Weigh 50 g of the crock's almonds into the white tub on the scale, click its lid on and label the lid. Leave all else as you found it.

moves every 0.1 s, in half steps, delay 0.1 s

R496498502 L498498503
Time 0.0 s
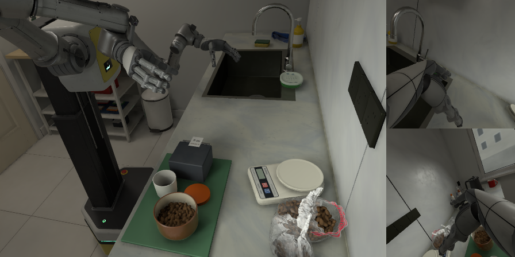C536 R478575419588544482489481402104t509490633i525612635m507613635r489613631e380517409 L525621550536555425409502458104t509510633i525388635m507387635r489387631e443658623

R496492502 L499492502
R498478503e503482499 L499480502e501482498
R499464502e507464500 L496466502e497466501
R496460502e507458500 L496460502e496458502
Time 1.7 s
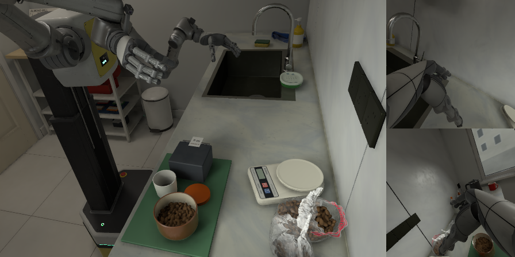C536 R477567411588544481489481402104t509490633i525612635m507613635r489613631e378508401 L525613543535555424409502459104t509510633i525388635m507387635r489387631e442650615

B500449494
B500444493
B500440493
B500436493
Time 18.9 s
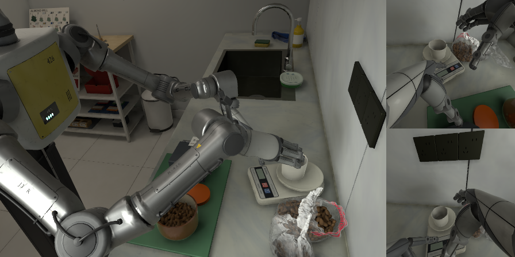C536 R538630398526578557592499460104t507472625i525629623m506630623r489630621e437618332 L518649416458576451409464522085t509510633i528357617m505460574r490462568e458632510

R385508449519498496500t499501500i501500500e395548431 L500528471
R385506449519498496500t500497498i500501499m500501500e389542436 L501524484
R388506448518500495500e381534441 L501522491
R388508448519500493500t500499499m500500501e375528446 L500524493500500500500
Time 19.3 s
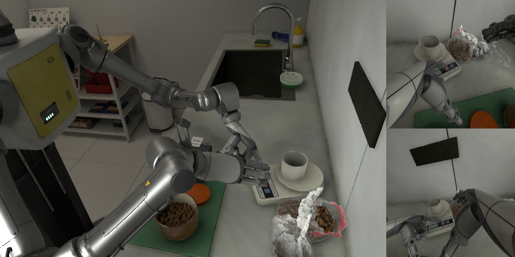C536 R515630387530568567592499460104t507472625i525629624m506630624r489630621e414629316 L518656409458576451409464522085t509510633i528357617m505460574r490462568e458634504

R387508450519498493500m500499501e367520451 L502522494
R387508450519498493500e361512457 L499502502
R388508448519500493500e358500462 L495474508
R395506452518500495500t500498499e362490469 L495456518
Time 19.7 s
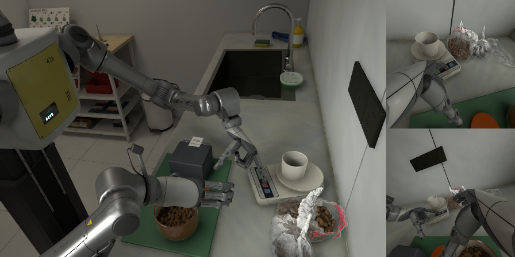C536 R491632375534558575591499459104t507474626i525629624m506629625r489630621e385633305 L518658408458576451409464522085t509510633i528357617m505460574r490462568e457634503

R405504459515498495500e377482476 L495446526
R429504470512498496500e403480484 L496442538
R451504480509500497500e434482490 L501440553
R473502490e466488494 L500450550
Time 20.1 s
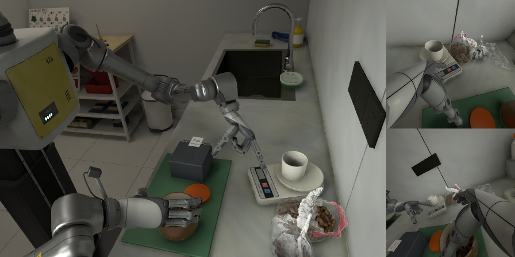C536 R473632367536549580591500459104t507473625i525629624m506629625r489630621e358630300 L517646415459576451409465522085t509510633i528357617m505460574r490462568e459632507

R489500498503500499500 L501464539
L500478522
hold
hold
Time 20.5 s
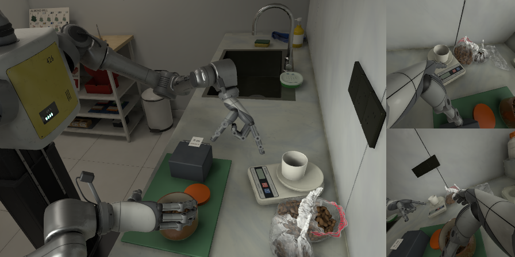C536 R472632366536547580591500459104t507473625i525629624m506629625r489630621e353629299 L518640421458576451409464522085t509510633i528357617m505460574r490462568e460629513

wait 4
R498498503
hold
hold
R502514508 L498512489
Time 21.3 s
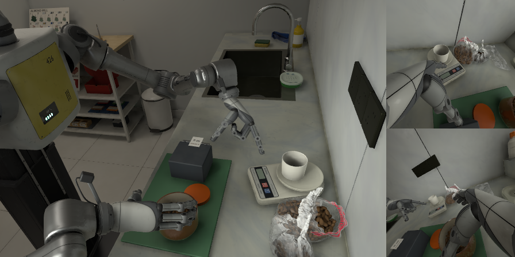C536 R471633366536547580591500459104t507473625i525629624m506629625r489630621e353629299 L518640421458576451409464522085t509510633i528357617m505460574r490462568e460628513

R505532515500498500500 L496528473
R507546519 L494544458
R507554522 L497552450
R506552520 L496548459
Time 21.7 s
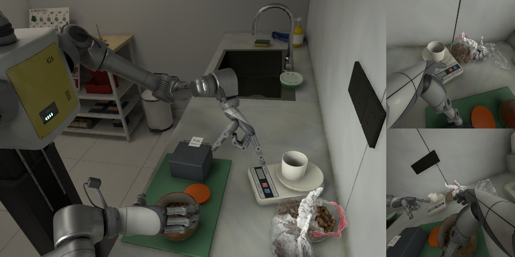C536 R473641369535547581592500460104t507473625i525629624m506629625r489630621e354632302 L517647414458576451409464522085t509510633i528357617m505460574r490462568e459631509

R505542515500500500500 L498538474
R501536513 L500530486
R501536510 L501528491
R502532508 L500526493
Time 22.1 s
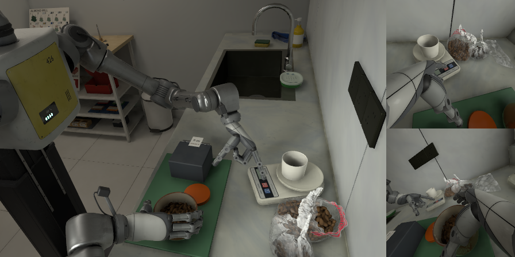C536 R474650372535547581592500460104t507473625i525629624m506629625r489630621e354636305 L518656409458576451409464522085t509510633i528357617m505460574r490462568e458633503

R500526507 L501524496
R498514506 L500514500
L499500502
L497482505i498500500
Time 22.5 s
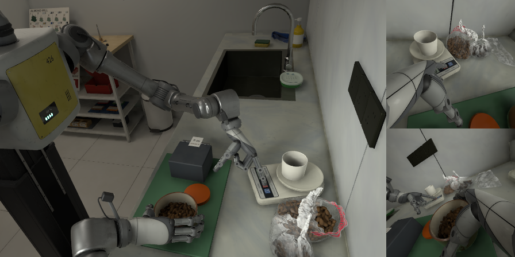C536 R474655373535547581592500460104t507473625i525629624m506629625r489630621e354638307 L518660407458576451409464522085t509510633i529357617m505460574r490462568e457635502

L495464511i497499499
R499498502 L494450520i499500500
L495444530
L498440544
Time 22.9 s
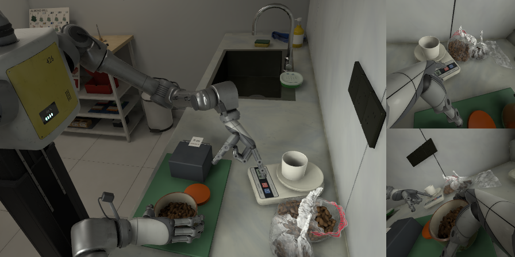C536 R474655373535547581592500460104t507473625i525629624m506629625r489630621e354638307 L517652410459576451409465522086t509510633i526356617m505460574r490462568e458634504

L499440552i501501500
L498452547
L500466533
L500482519
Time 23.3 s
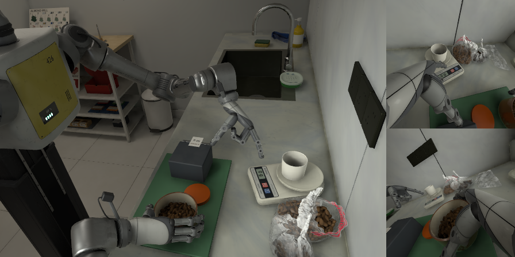C536 R474655373535547581592500460104t507473625i525629624m506629625r489630621e354638307 L517641420459576451409465522085t509510633i527358617m505460574r490462568e459630511

hold
hold
hold
Rt500502501i500500501m500498502r500498502
Rt501505501i500497503m500494504r500494504
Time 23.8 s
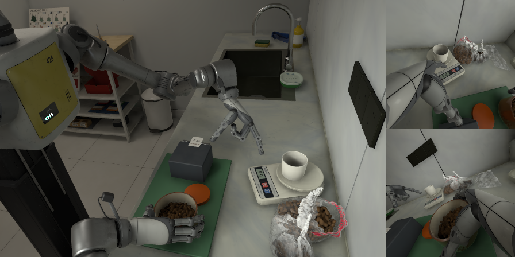C536 R474655373535547581592500460104t507473625i525629624m506629625r489630621e354638307 L517640421458576451409464522085t509510633i527358617m505460574r490462568e460629512

Ri500496504r500494504
Rt501504501i500494504m500494504r500494504
Rt501505502i500494504m500495503r500495503
Ri500497501m500495503r500495503
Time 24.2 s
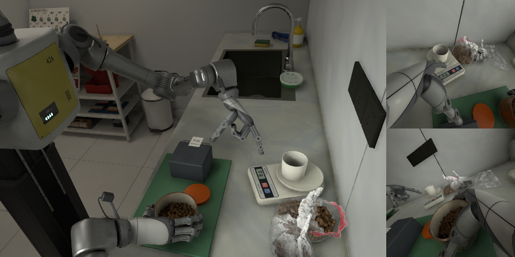C536 R474655373535547581592500460104t508479627i524625628m506622630r489623626e354638307 L517640421458576451409464522085t509510633i527358617m505460574r490462568e460629512

Rt500504502i500499500m500495503r500495503
Rt500500501m500495503r500496503
Rt500498499m500498501r500495503
Rt500512503i500492503m500496500r500498501
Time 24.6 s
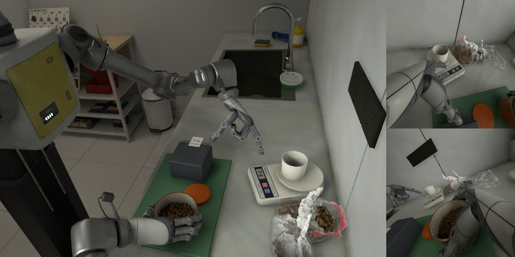C536 R474655373535547581592500460104t508481629i525624628m506618633r489618629e354638307 L517640421458576451409464522085t509510633i527358617m505460574r490462568e460629512

Rt500528505i500484505m500492500r500495501
Rt500539505i499478506m500487501r500492502
Rt499533503m500486501r500491502
Rt499532503i499480506m500485502
Rt498532502r500491502
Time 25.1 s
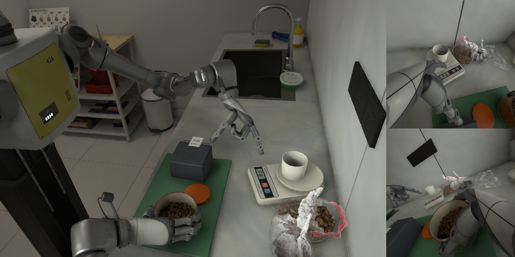C536 R474655373536547581592500460104t509489630i524619630m507616633r489616630e354638307 L517640421458576451409464522085t509510633i527358617m505460574r490462568e460629512

Rt498532502
Rt498533502r500492502
Rt498532502
Rt498532502i500480505 L499498502
Rt497532502m500485501
Rt497531502r500491502
Rt497531501
Rt497531501m499484501
R499496502t497530501r500490502
R502482501t496530501
R502464501t496529501m500482502
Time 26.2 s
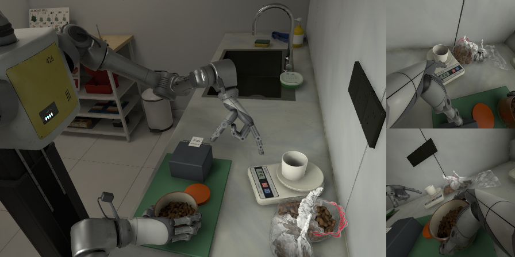C536 R474655373535547581592500460104t509491632i525621629m507618633r489618629e354638307 L517640421458576451409464522085t509510633i527358617m505460574r490462568e460629512

R500446500t496529500r501489503e509502501
R499432502t495529500e514500497
R505424503498500499500t495529500e529494493
R518422505497500501500t495528500r501488503e548490489
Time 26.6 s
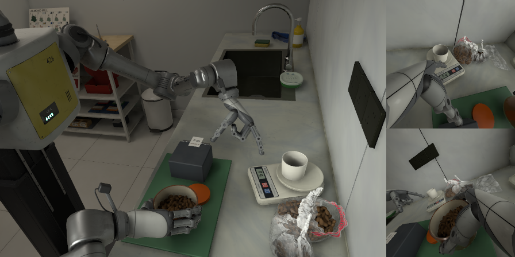C536 R475645373535547581592501460104t509492632i525621629m507619633r489618629e355638306 L517640421458576451409464522085t509510633i527358617m505460574r490462568e460629512

R544432510493500503500t494528500e580492491
R569444512491500503500t494528500r501487503
R588456515488500504500t494528500m500481502
R599464517485500505500t494528500
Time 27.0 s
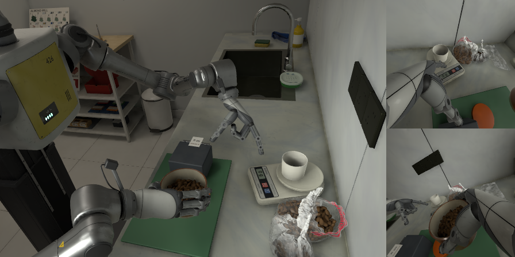C536 R484632374534551579592501460104t509492632i525621629m507619633r489618629e371636305 L517640421458576451409464522085t509510633i527358617m505460574r490462568e460629512

R602468519484502506500t493527500
R603470518484502506500t493527500e624474526
R602472517485500505500t493527500
R601474518485500505500t493527500
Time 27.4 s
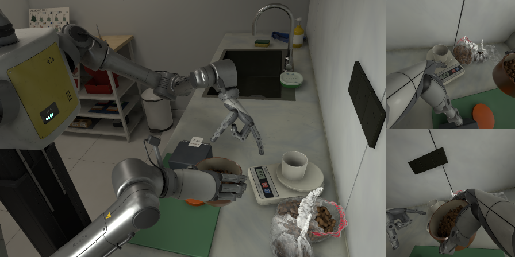C536 R506626377532560573592501460104t509492632i525621629m507619633r489618629e398631308 L518640421458576451409464522085t509510633i527358617m505460574r490462568e460629512

R602472519482502505500t492527500
R604474520482502505500t492527500r501487503e608452547
R602480524478500507500t492527500e605448555
R596490529475498510500t492526500r501486503
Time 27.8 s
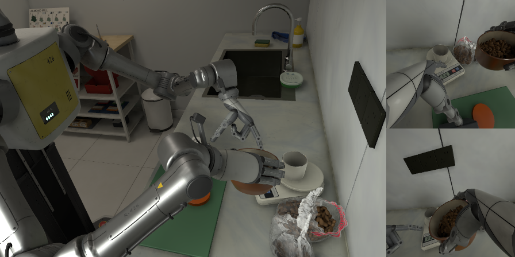C536 R529622381528569566592501460104t509492632i525621629m507619633r489618629e422621316 L518640421458576451409464522085t509510633i527358617m505460574r490462568e460629512

R575506535469494511500t491526500
R551520539465492510500t491526500
R530522531470494509500t491526500
R515516522480496506500t491526499m500480502
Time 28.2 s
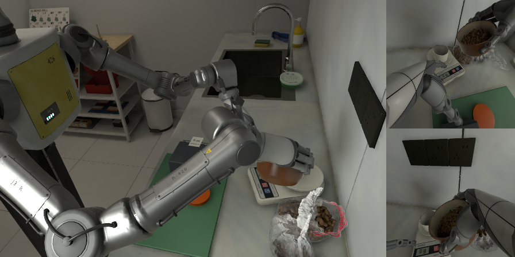C536 R546625388518584551594501465104t509492632i525621629m507618633r489618629e440609327 L518640421458576451409464522085t509510633i527358617m505460574r490462568e460629512

R503508509489498502500t490526499
R498500503t490526499
Rt491526499
R497496501498500499500t491526499
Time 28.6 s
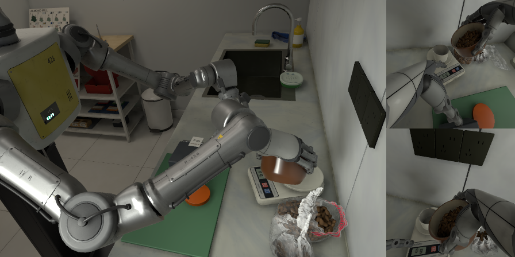C536 R548628390515589544594501466104t509492632i525621629m507619633r489618629e444606331 L518640421458576451409464522085t509510633i527358617m505460574r490462568e460629512

Rt491526499r501485503
R497494501t491526499
Rt491526499
R497494501497500501500t491526499i500477506
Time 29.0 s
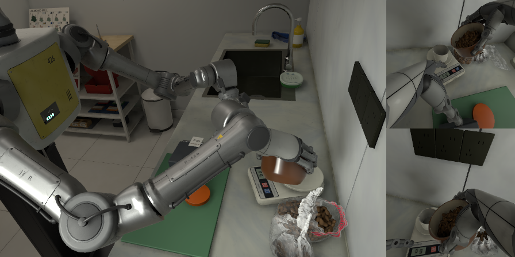C536 R548628390515589543594500467104t509492632i525621629m507619633r489618629e444606331 L518640421458576451409464522085t509510633i527358617m505460574r490462568e460629512

R502496504492498502500t491526499
R509500508485494505500t491526499
R517504514477492506500t491526499
R521506519471490507500t491526499
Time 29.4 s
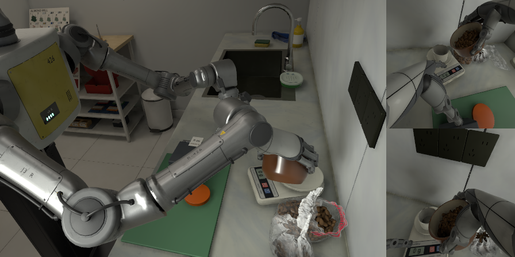C536 R549629391513591539595500468104t509492632i526621629m507619633r489618629e446603333 L517640421458576451409464522085t509510633i527358617m505460574r490462568e460629512

R522504521468490508500t491526499
R520502520468490508500t491526499 L499496502
R516498515472492506500t491526499i499478506 L509488501494506501500
R513496513475494505500t491526499e524476554 L524478499488510504500
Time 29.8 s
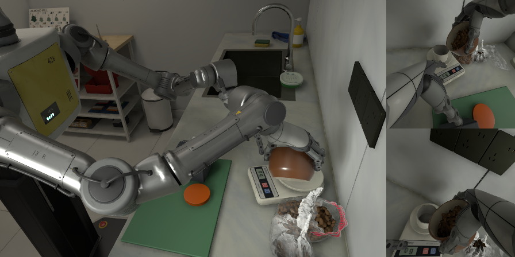C536 R554631394504598519597501476104t509492632i526621629m507619633r489618629e454595343 L518640421458576451409464522085t509510633i527358617m505460574r490462568e460629512

R511496512476496503500t491526499e523478553 L538472501483514508500
R510496514479496503500t492526499r501484504e521466545 L545470501479516510500
R510494511479496503500t492526499e522456543 L548466500479516510500
R510492511478496505500t492526499e518460550 L548464500480516508500
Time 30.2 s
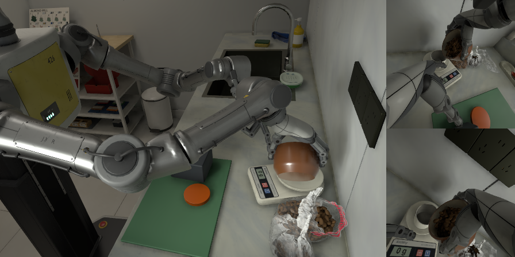C536 R558632396500600502598500480104t509492632i526621629m507619633r490618629e458589352 L525635421449567447414462535085t509510633i527358617m505460574r490462568e464624510

R507492512481496504500t492526500r501483504e515470550 L548464500480516508500
R504494508484496502500t492526500e513472542 L548464500477516509500
R502492504490498501500t492526500e506478528 L547466497477516509500
R497492501t492526500 L545466496480514508500
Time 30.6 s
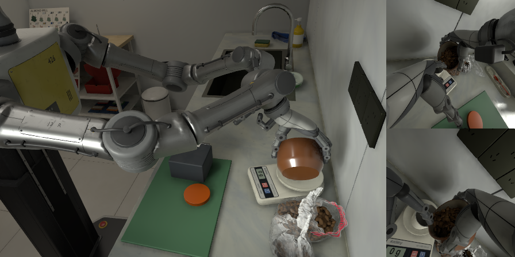C536 R560632398497599489599501483104t509492632i526621629m508619633r490618630e462582360 L536627421437554445423463552085t509510633i527358617m505460574r490462568e472613503

Rt492526500r501484504 L538470496484512506500
Rt492526500 L526476498488510504500
Rt492526500r501485503 L510486499493504503500
Rt492526500r501487503 L498492499
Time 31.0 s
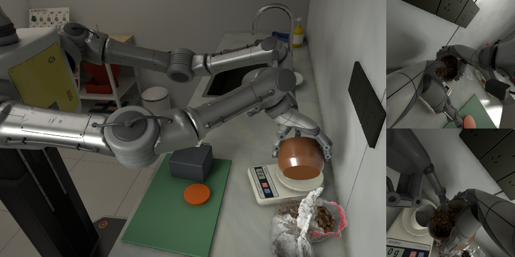C536 R560632398497599487599501483104t509492632i526621629m508619633r490618630e462581360 L545621420428543445431467565085t509510633i527358617m505460574r490462568e479597491

Rt492526500
Rt493526500r501486503 L493496503
Rt493526500
Rt493526500
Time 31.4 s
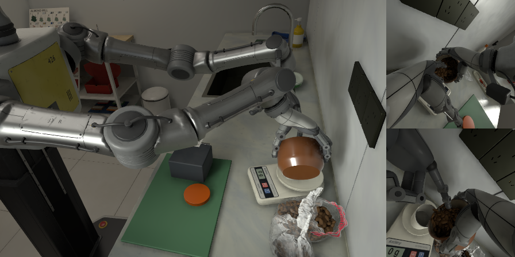C536 R560632398497599487599501483104t509492632i526621629m508619633r490618630e462581360 L546621420428542445432467565085t509510633i527358617m505460574r490462568e479595489

R495494497t493526500 L491496499
R493492496498500499500t493526500 L488496500
Rt493526500 L488496500
Rt493527500
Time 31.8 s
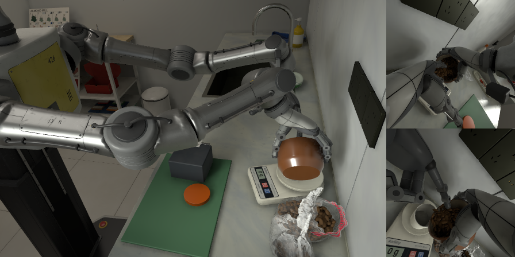C536 R560632398497599487599500483104t509492632i526621629m508619633r490618630e462581360 L545621420428542445431467565085t509510633i527358617m505460574r490462568e479596490

R497494498t493527500
Rt493527500
Rt493527500
R496494499503500499500t493527500
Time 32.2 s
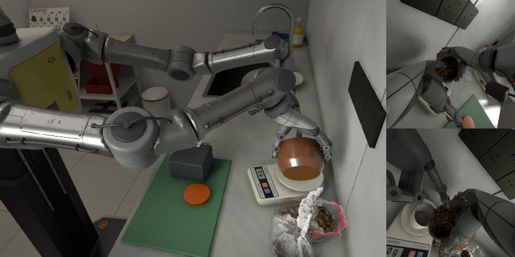C536 R560632397497599487599500483104t509492632i526621629m508619633r490618630e462581360 L545621420428542445431467565085t509510633i527358617m505460574r490462568e479597490

R494494498504500501500t493527500 L489498498
R495494497503500499500t493527500i499479506r500486503 L472502491503502499500
Rt494527500m498480502 L456508483508504498500
Rt494527500 L450512477509504497500
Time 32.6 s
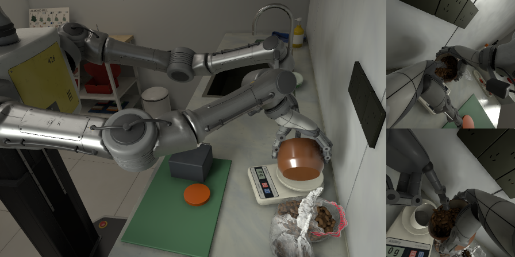C536 R560632397497599489599501483104t509492632i526621629m508619633r490618630e461582359 L543621419427543446432466565085t509510633i527358617m505460574r490462568e478599492

Rt494527500 L453514469508504498500
Rt494527500i499478506 L465520463507504500500
Rt494527500 L480522465506504499500
Rt494527500 L493522486503502499500
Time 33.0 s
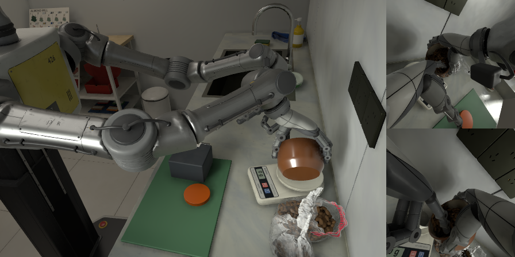C536 R560632397497599489599501483104t509492632i525621629m507619633r489618630e461582359 L535625413427547451433463564085t509510633i527358617m505460574r490462568e475607493

Rt494527500m499479502 L501522503502498501500
Rt494527500 L507522514500496500500
Rt493527500 L512518515501496498500
Rt493527500 L516514515501494498500
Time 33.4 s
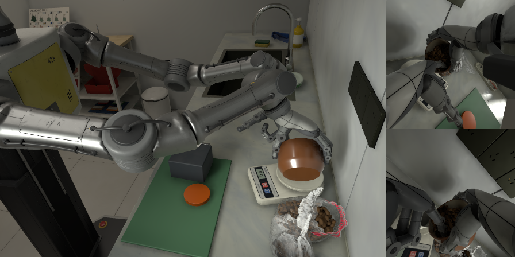C536 R560632397497599489599501483104t509492632i525621629m507619633r489618630e461582359 L535631412427548451433462563085t509510633i528358617m505460574r490462568e475608491

Rt493527500 L518510512501492498500
Rt493527500 L517502514503492499500
Rt493527500 L515492514506494499500
Rt493527500 L509486515508496498500
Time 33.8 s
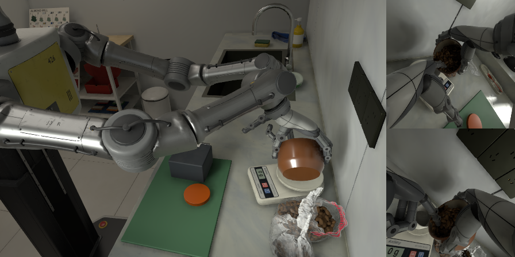C536 R560632397497599489599501483104t509492632i525621629m507619633r489618630e461582359 L540634415429548448430461560085t509510633i528358617m505460574r490462568e476606491

Rt493527500 L506482513511496498500
Rt493527500 L508474505506496499500
Rt493527500 L513468494498494499500
Rt493527500 L521466478490490501500
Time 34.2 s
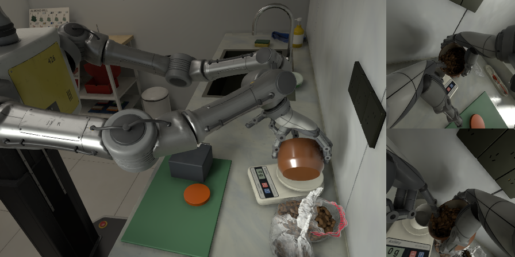C536 R560632397497599489599501483104t509492632i525621629m507619633r489618630e461582359 L543630418431552449428459555085t509510633i528358617m505460574r490462568e477603491

Rt493527500 L527468463486486500500
Rt493527500 L520482455490488501500
Rt493527500 L510496456496490499500
Rt493527500 L500510460501494498500
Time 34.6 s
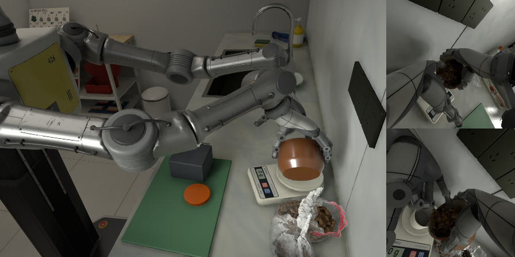C536 R560632397497599489599501483104t509492632i525621629m507619633r489618630e461582359 L550625410435547440424462552085t509510633i528358617m505460574r490462568e479597485

Rt493527500 L495518468
Rt493527500 L490520489503498499500
Rt493527500r501487503 L490520512503500499500
Rt493527500 L486518524501502498500
